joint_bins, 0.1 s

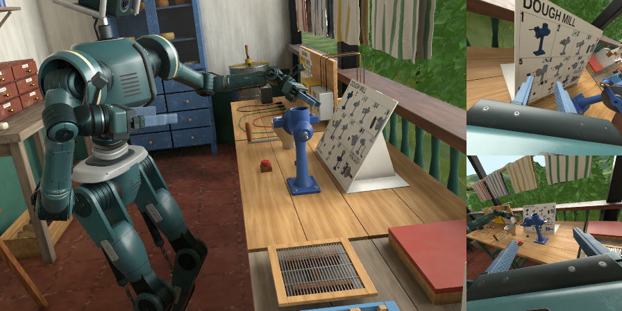R joints 4 31 45 122 -74 89 -36, 380 -324 356, 60 79 -14, 80 -60 1, 110. L joints 12 61 -6 89 -90 40 -14, 569 440 192, 81 -33 -48, -21 -93 29, 42. Torso joints 438. Base. Camera 880 -1110 560, -37 87 -33, 93 36 -11

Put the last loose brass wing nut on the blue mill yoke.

128 128 128 128 128 128 128 255 131 133 123 129 114 131 152 98 128 128 128 128
